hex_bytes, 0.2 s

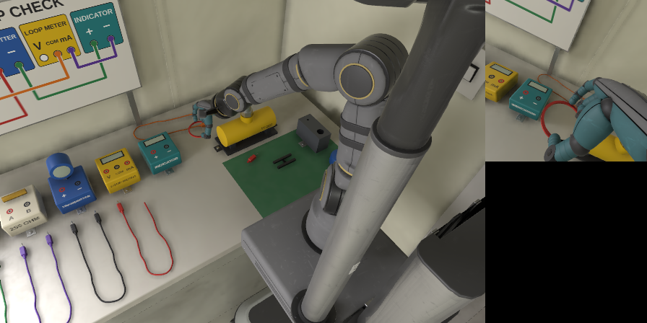R -115 675 676, -33 93 -16, -41 1 91, 34, tips 13 7 93, 13 70 92, 5 38 54. Base. Camera 882, 0 77 64, 100 0 0

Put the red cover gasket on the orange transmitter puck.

63B9226D580680D807C28800800800800800800800800800800800800
